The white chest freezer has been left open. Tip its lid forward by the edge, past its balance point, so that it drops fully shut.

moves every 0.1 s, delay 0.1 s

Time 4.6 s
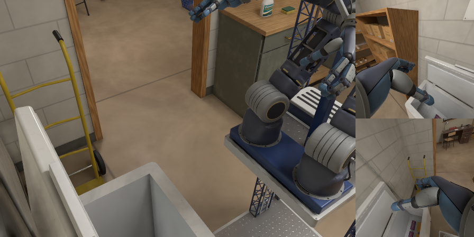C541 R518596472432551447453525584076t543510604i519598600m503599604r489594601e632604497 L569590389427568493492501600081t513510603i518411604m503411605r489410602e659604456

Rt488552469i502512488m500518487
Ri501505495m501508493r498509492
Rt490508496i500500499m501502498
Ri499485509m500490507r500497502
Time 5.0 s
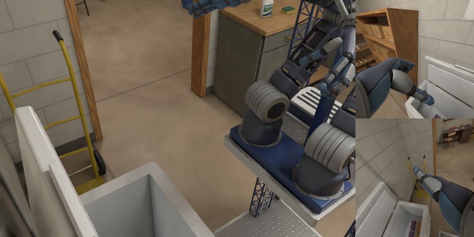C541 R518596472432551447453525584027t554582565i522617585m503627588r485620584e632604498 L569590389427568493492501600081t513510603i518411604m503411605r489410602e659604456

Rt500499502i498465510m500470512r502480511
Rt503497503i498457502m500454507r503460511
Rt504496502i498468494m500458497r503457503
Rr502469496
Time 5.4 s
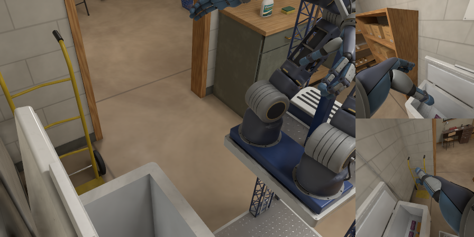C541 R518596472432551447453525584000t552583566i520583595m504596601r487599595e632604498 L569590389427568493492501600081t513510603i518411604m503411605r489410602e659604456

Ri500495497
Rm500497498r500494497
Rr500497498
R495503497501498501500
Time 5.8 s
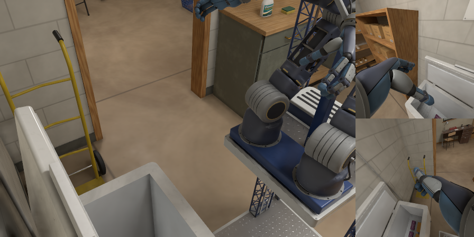C541 R518596472432551447453525584000t554580567i519568588m504572594r489568591e632604498 L569590389427568493492501600081t513510603i518411604m503411605r489410602e659604456

R484509492503495502500r500499499
R472514487505493503500
R464519483507490504500
R460521481508489504500
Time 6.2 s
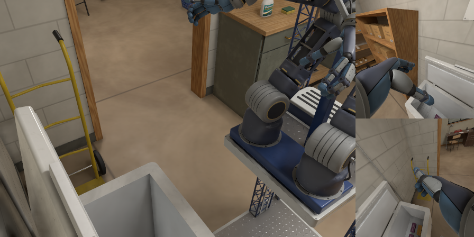C541 R511599469435552445447520582000t554580567i520568588m504571593r489566589e628602497 L569590389427568493492501600081t513510603i518411604m503411605r489410602e659604456

R459521481508489505500e470482498
R459521481508488505500
R459521480508488505500
R459521480508488506500
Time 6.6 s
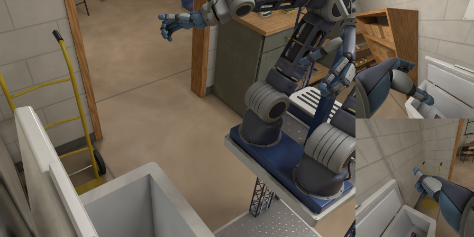C541 R493609460441555440432506573000t554580567i520568588m504571593r489566589e615594496 L569590389427568493492501600081t513510603i518411604m503411605r489410602e659604456

R459521480508488507500
R459520481509489507500
R459520481509489506500
R459520480509488507500
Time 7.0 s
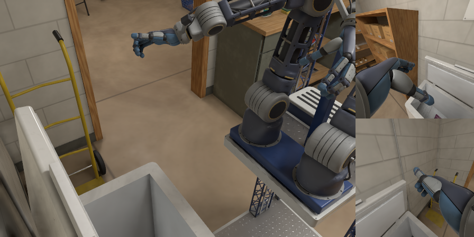C541 R474618451447558438420490559000t554580567i520568588m504571593r489566589e598587488 L569590389427568493492501600081t513510603i518411604m503411605r489410602e659604456

R459519480509488507500
R459519481509489507500
R459519480509489508500
R458518481509489508500
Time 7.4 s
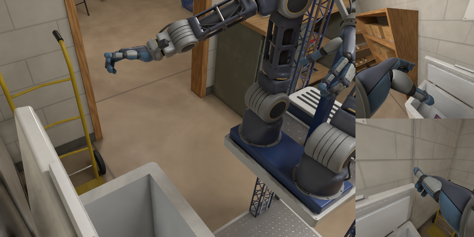C541 R456628441453562437412475541000t554580567i520568588m504571593r489566589e577584478 L569590389427568493492501600081t513510603i518411604m503411605r489410602e659604456

R459518480510489508500e450509482
R459518479511490509500e451512485
R459518481510490509500e452515485
R460518479511490509500
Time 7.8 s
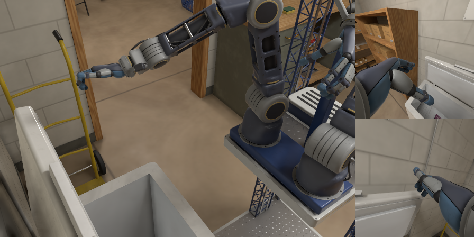C541 R437637432455566440411459521000t554580567i520568588m504571593r489566589e555587469 L569590389427568493492501600081t513510603i518411604m503411605r489410602e659604456

R461518479511490509500
R462517480511490508500
R462517481512490508500
R463518480512491509500
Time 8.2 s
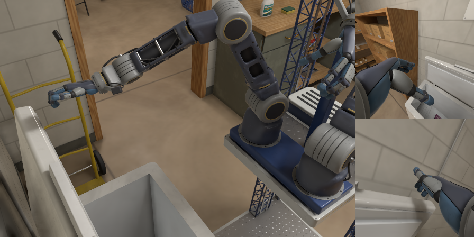C541 R419645423456571445416446499000t554580567i520568588m504571593r489566589e535596463 L569590389427568493492501600081t513510603i518411604m503411605r489410602e659604456

R464519480512491509500
R465521481512491509500
R467523483512491508500
R474525486509493506500
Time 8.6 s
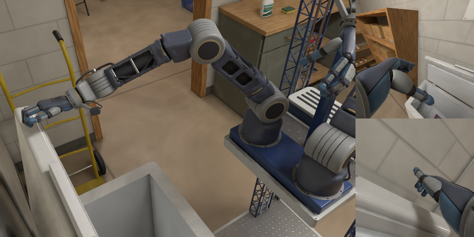C541 R402655414454575452425438476000t554580567i520568588m504571593r489566589e518610458 L569590389427568493492501600081t513510603i518411604m503411605r489410602e659604456

R483525491
R491522495
R497517498
R500510500
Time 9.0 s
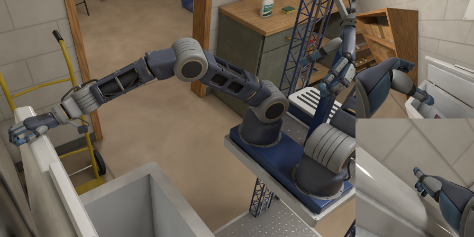C541 R394666410453576455430437467000t554580567i520568588m504571593r489566589e508622456 L569590389427568493492501600081t513510603i518411604m503411605r489410602e659604456

R501504501
hold
hold
hold
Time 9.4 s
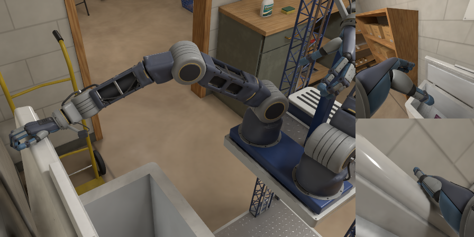C541 R393669410453576455430437467000t554580567i520568588m504571593r489566589e507623455 L569590389427568493492501600081t513510603i518411604m503411605r489410602e659604456

R501498500
R503498501
R508500505500500501500
R515502510
R522503514e513483500
R529503518e517479501
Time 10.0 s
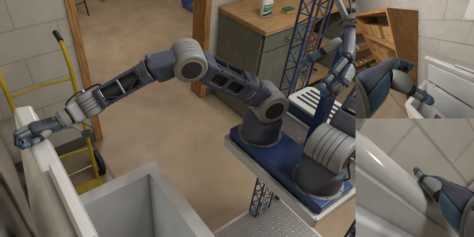C541 R396670412452575455430436467000t554580567i520568588m504571593r489566589e509620456 L569590389427568493492501600081t513510603i518411604m503411605r489410602e659604456

R537505524501500499500i500497499
R544508528i500496499r501494498
R545511529r501493498
R545514529i500495498r501492497
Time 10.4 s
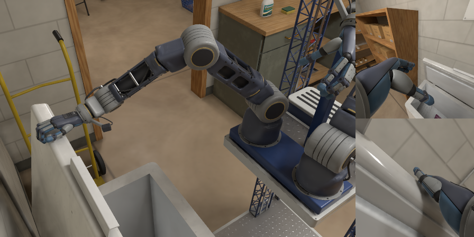C541 R410672421453576455430437466000t554580567i520570589m504571593r489571590e517610458 L569590389427568493492501600081t513510603i518411604m503411605r489410602e659604456

R544517529501500499500r500491497
R544519528i500495499
R543522527r500491498
R542525527500500499500
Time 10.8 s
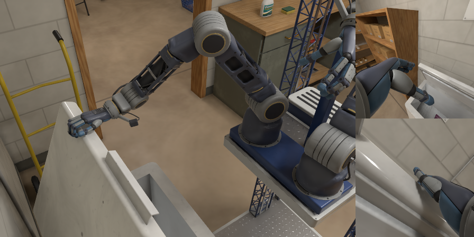C541 R429679432453577456430437466000t554580567i520567587m504571593r489568589e525603462 L569590389427568493492501600081t513510603i518411604m503411605r489410602e659604456

R541528526i499498500r501492498
R540530526501500498500i499499500r501492498e496502504
R539532525
R538533523i500501500
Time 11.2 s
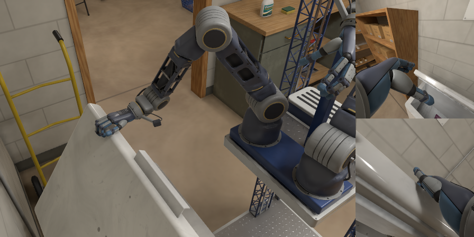C541 R445689443453577456430438465000t554580567i519565587m504571593r489566588e526602465 L569590389427568493492501600081t513510603i518411604m503411605r489410602e659604456

R537536523500500498500i501502500r500493499
R535537522r500493500
R534539521501500498500
R532541520i500501501
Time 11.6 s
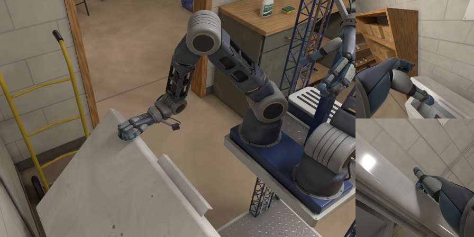C541 R460703453454578457429439465000t554580567i520567587m504571593r489565588e518607469 L569590389427568493492501600081t513510603i518411604m503411605r489410602e659604456

R530543518r500495500
R529544517500499498500r500496500
R528545517e466549514
R526546516500500498500r500498500e469554514
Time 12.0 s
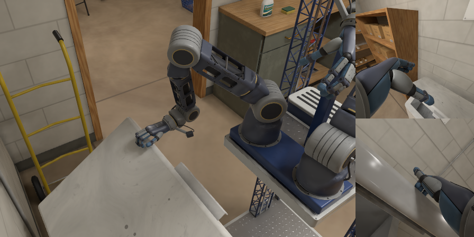C541 R473721461455579458429440464000t554580567i520568588m504571593r489563588e505622474 L569590389427568493492501600081t513510603i518411604m503411605r489410602e659604456

R524547514500500498500r500498501e474554526
R522548513r500499501e482553545
R520549512500500498500e489552549
R518550511r500499501e494553543
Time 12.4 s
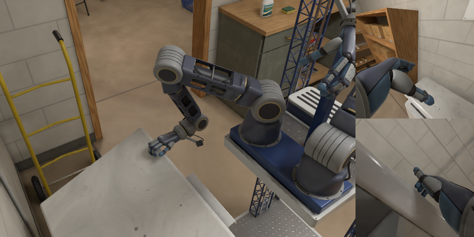C541 R483740468455579459428441463000t554580567i520568588m504571593r489564588e494645486 L569590389427568493492501600081t513510603i518411604m503411605r489410602e659604456

R516550509e497555535
R514550508500499499500r500500501e502551535
R511546506
R508540505500500498500
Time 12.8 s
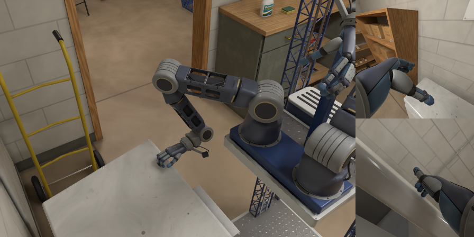C541 R489761472456580459428442463000t554580567i520568588m504571593r489564589e493667503 L569590389427568493492501600081t513510603i518411604m503411605r489410602e659604456

R506532503r500501500
R504525502
R503517501
R502511501
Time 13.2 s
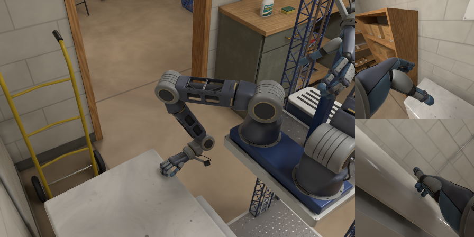C541 R492776474457581459427443463000t554580567i520568588m504571593r489565589e494682506 L569590389427568493492501600081t513510603i518411604m503411605r489410602e659604456

hold
R501500500
hold
hold
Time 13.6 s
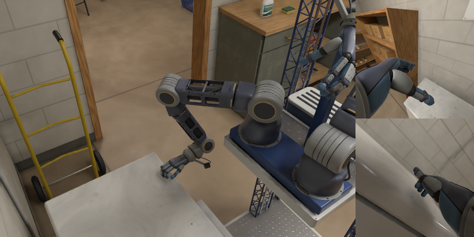C541 R492779474458581459427443463000t554580567i520568588m504571593r489565589e494685507 L569590389427568493492501600081t513510603i518411604m503411605r489410602e659604456

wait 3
R501499500
hold
hold
R501488500
R501476500
R501466500
R501460500
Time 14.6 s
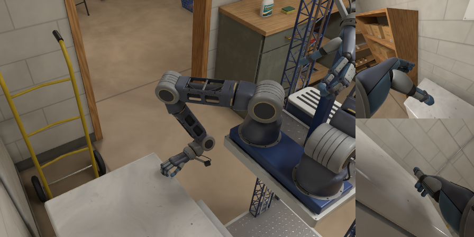C541 R492774474458581459427443463000t554580567i520568588m504571593r489565589e494680507 L569590389427568493492501600081t513510603i518411604m503411605r489410602e659604456

R501457501
R501458501
R501464500
R501473499
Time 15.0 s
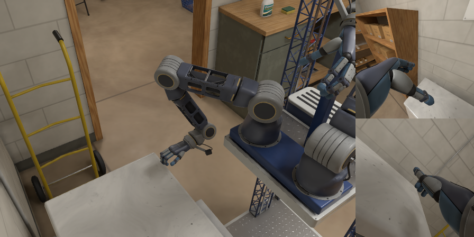C541 R493756474458581459427443463000t554580567i520568588m504571593r489565589e494662506 L569590389427568493492501600081t513510603i518411604m503411605r489410602e659604456

R501485500
hold
hold
hold
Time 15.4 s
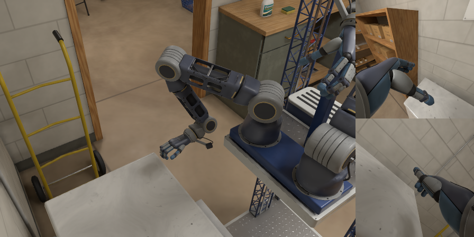C541 R493749474458581459427443463000t554580567i520568588m504571593r489565589e496654505 L569590389427568493492501600081t513510603i518411604m503411605r489410602e659604456

hold
hold
hold
hold
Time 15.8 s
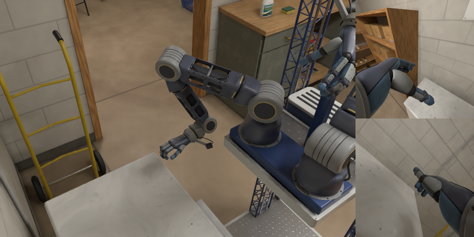C541 R493749474458581459427443463000t554580567i520568588m504571593r489565589e496654505 L569590389427568493492501600081t513510603i518411604m503411605r489410602e659604456

hold
hold
hold
hold
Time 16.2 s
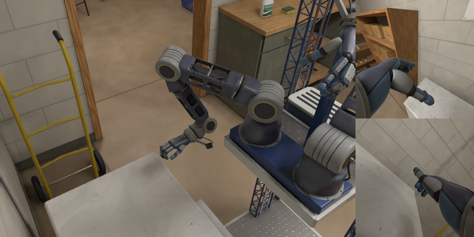C541 R493749474458581459427443463000t554580567i520568588m504571593r489565589e496654505 L569590389427568493492501600081t513510603i518411604m503411605r489410602e659604456

done
